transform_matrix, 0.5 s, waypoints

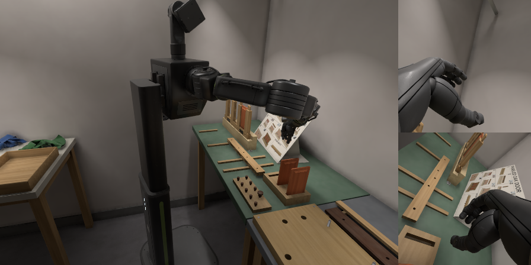R 438 -310 237, 0 0 -100, 47 88 0, 31, tips 13 18 104, 18 61 105, 3 61 105, -10 61 102, -23 62 92. L 499 219 415, 95 -29 -12, -29 -66 -69, 62, tips 13 -2 104, 18 -77 105, 3 -77 106, -11 -78 102, -23 -78 91. Base. Camera -318 -882 640, 43 81 -39, 88 -47 0
right matrix: -0.884 0.468 0.002 0.438 0.468 0.884 -0.001 -0.310 -0.002 0.000 -1.000 0.237; gripper: 0.031; thumb: 0.013 0.018 0.104; index: 0.018 0.061 0.105; middle: 0.003 0.061 0.105; ring: -0.010 0.061 0.102; little: -0.023 0.062 0.092
left matrix: -0.125 -0.288 0.949 0.499 -0.690 -0.663 -0.292 0.219 0.713 -0.691 -0.116 0.415; gripper: 0.062; thumb: 0.013 -0.002 0.104; index: 0.018 -0.077 0.105; middle: 0.003 -0.077 0.106; ring: -0.011 -0.078 0.102; little: -0.023 -0.078 0.091
base: 0.000 0.000 0.000

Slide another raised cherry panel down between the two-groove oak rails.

right matrix: -0.967 0.256 -0.003 0.400 0.256 0.967 0.002 -0.367 0.004 0.001 -1.000 0.191; little: -0.024 0.062 0.092
left matrix: -0.124 -0.288 0.950 0.499 -0.689 -0.664 -0.291 0.219 0.714 -0.690 -0.116 0.415; middle: 0.003 -0.077 0.105; ring: -0.011 -0.079 0.102
